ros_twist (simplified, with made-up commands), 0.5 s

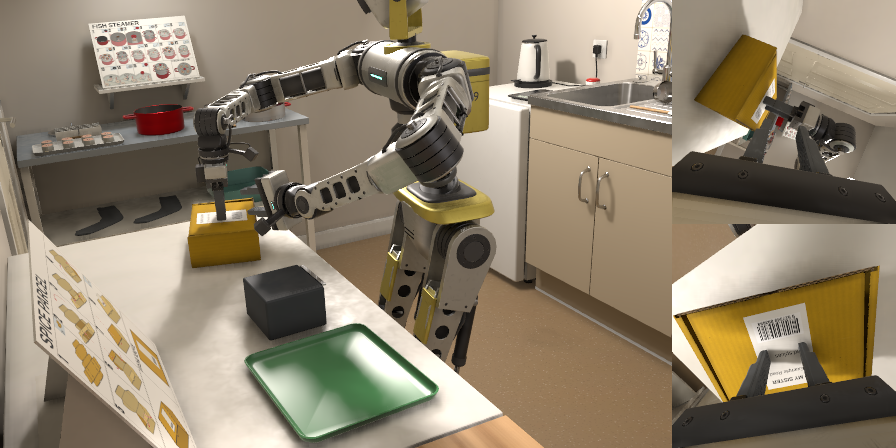R 479 -75 935, 1 0 -100, 12 99 0, 40. L 429 77 998, 46 -87 -19, 22 -10 97, 35. Base. Camera 612 1445 1434, -24 -91 -34, -96 28 -6

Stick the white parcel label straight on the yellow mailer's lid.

right_twist: {linear: {x: -0.033, y: 0.004, z: 0.022}, angular: {x: 0.00, y: 0.00, z: 0.00}}
right_gripper: {position: 0.040}
left_twist: {linear: {x: 0.008, y: 0.053, z: 0.021}, angular: {x: 0.00, y: -0.01, z: -0.18}}
left_gripper: {position: 0.040}
cmd_vel: {linear: {x: 0.000, y: 0.000}, angular: {z: 0.000}}
